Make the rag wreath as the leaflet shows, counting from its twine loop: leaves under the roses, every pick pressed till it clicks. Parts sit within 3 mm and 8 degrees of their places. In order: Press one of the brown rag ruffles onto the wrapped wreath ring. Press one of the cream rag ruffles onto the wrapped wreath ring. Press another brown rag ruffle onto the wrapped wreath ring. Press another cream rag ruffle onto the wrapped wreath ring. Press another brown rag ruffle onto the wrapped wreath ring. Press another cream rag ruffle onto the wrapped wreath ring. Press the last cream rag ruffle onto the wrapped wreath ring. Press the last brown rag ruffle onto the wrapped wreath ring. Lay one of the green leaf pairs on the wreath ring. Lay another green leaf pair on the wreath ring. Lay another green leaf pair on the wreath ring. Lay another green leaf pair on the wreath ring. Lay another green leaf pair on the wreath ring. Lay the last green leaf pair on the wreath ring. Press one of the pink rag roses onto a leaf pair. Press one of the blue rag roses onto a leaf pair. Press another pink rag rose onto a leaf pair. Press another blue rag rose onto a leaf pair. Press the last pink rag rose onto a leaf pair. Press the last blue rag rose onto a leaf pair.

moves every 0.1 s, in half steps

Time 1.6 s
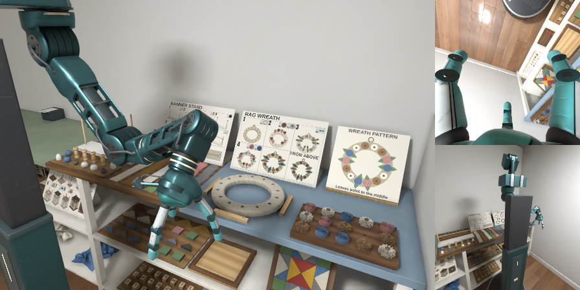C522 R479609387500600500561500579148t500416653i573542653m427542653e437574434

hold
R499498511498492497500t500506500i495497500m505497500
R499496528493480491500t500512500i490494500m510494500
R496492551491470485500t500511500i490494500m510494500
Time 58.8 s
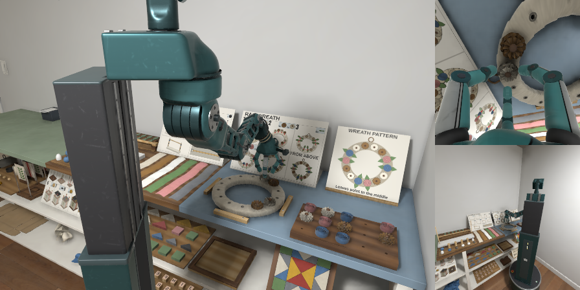C522 R553648541501600501403501475048t500468652i528516652m472516652e511591475

R532466447498518501500
R551488422498518501500t500498500
R561502409498520501500
R563504405500522500500
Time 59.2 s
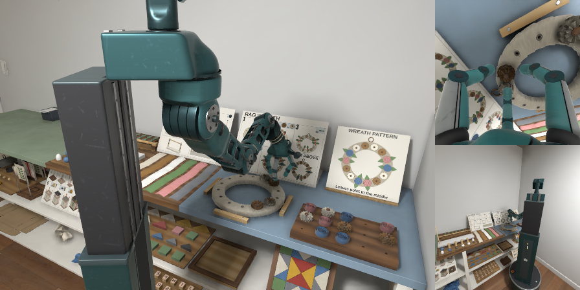C522 R564645524500600501401500490053t500465652i530517652m470517652e515600467

R561504405500522500500
R561504405498522501500
R562502407498522501500
R562504407500522500500
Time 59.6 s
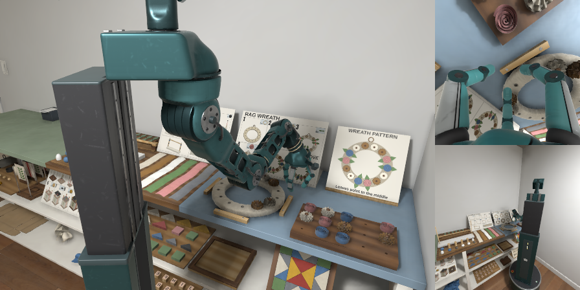C522 R577645504500600501400500506053t500465652i530517652m470517652e521607456

R562504407499522498500
R563504405497522500500
R563502405498522501500
R561504405500522500500
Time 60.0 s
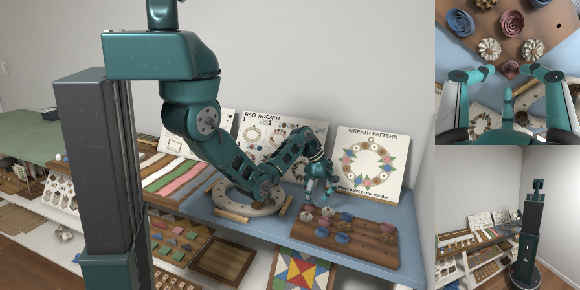C522 R589646486500600501402500521053t500465652i530517652m470517652e526610446

R561504405499522498500
R560502408499522498500
R555502417500520500500
R549502429500518500500
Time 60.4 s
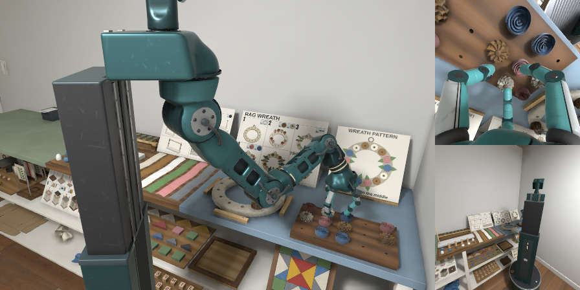C522 R603647464500600501407499538053t500465652i530517652m470517652e532610438

R537502446499514498500
R523502462499510498500
R513500480
hold
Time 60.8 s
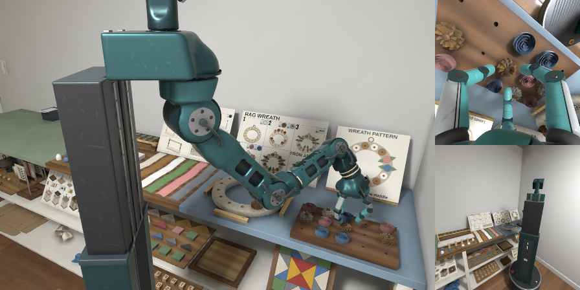C522 R608647457500600501410500543053t500465652i530517652m470517652e536609434

hold
hold
hold
R501516502498500501500
R501534502
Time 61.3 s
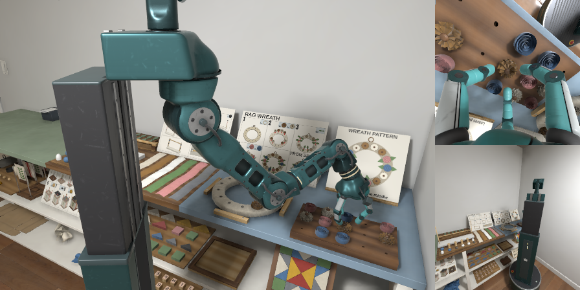C522 R608650457500600500410500543053t500465652i530517652m470517652e536609435

R501540502
R501536502500498500500
R500522500
R500508500500500500500
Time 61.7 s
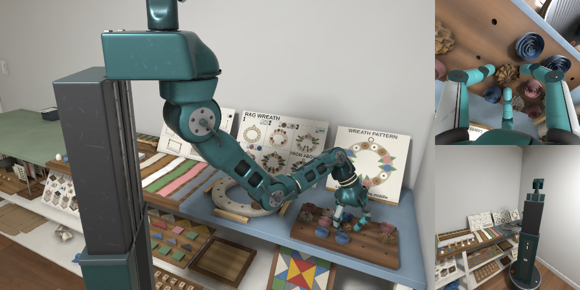C522 R608656457500600500409500542053t500465652i530517652m470517652e535610434

hold
R500498500
Rt500502500i498499500m502499500
Rt500508500i493496500m507496500
R500502500t500502499i497498499m503498499
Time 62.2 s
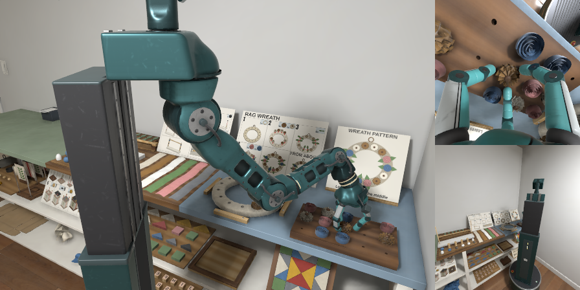C522 R608656457500600500410500543048t500468652i528516652m472516652e535610434

Rt500513496i484491494m516491494
R500502500t500503500i501500500m499500500
Rt500502500i496498499m504498499
R500496500t500514494i480489491m520489491
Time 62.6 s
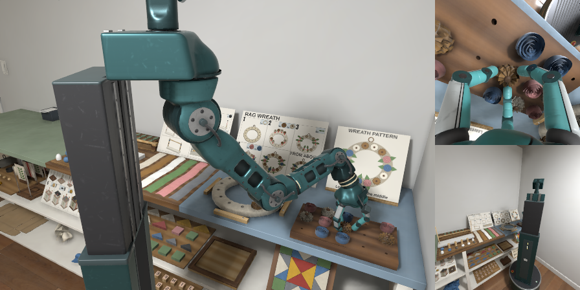C522 R608656457500600500410500543042t500471652i525515652m474515652e535610434

R500484500t500526487i466481479m534481479
R500466500t500530484i463479474m536479475
R500446500500496500500t500528485
R498436504500490500500
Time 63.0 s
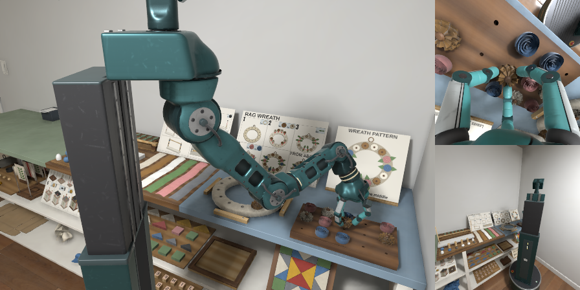C522 R608649457500600500409500542038t500473651i524514651m477513651e536609435

R485442519500482500500
R469456542500476500500
R449474565500476500500
R437488582500478503500
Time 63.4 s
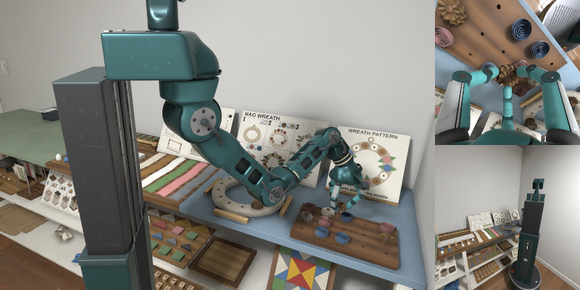C522 R602639466500600500404500527038t500473651i524514651m477513651e534609438

R432500588500478503500
R433504587500478500500
R433504587500478500500
R433502587501478502500
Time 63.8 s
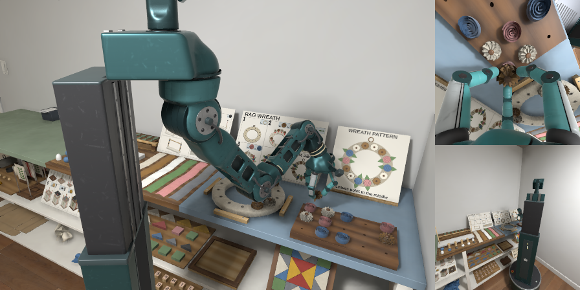C522 R587640485500600499401500511038t500473651i524514651m477513651e526610446

R433504587501476502500
R433504587500476500500
R432504588500476500500
R431504587501476502500
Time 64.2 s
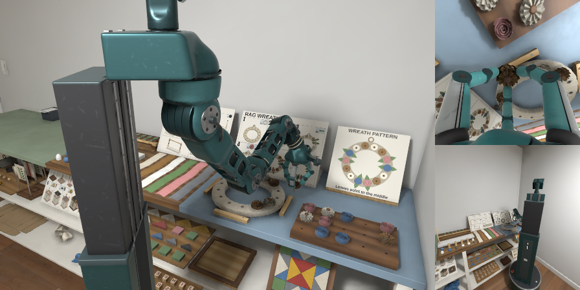C522 R572641504500600499400500493038t500473651i524514651m477513651e519609454

R432504588503476500500
R433502587503476500500t500527486m536481476
R432504585500476500500m536481476
R432504588500476500500m536481476
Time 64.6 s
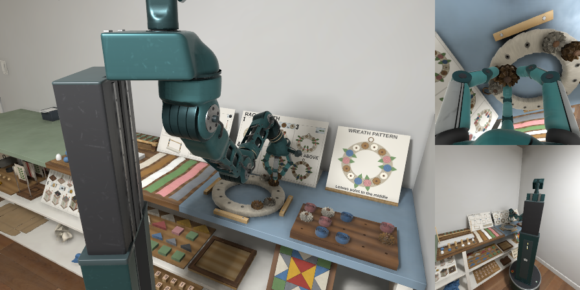C522 R560641521500600499403500477038t500473651i524514651m477513651e513604463

R432504588501478502500m536481476
R435502586503478500500m536481476
R440502577503478500500m536481476
R447502566503482500500m536481476
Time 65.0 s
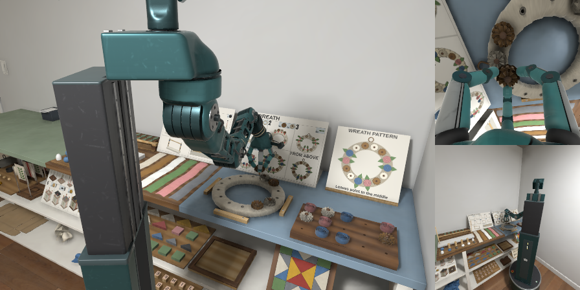C522 R544642542500600499409499459038t500473651i524514651m477513651e507596473

R461502551500486500500m536481476
R474500535500490500500m536481475
R486500518m536481475
Rm536482475
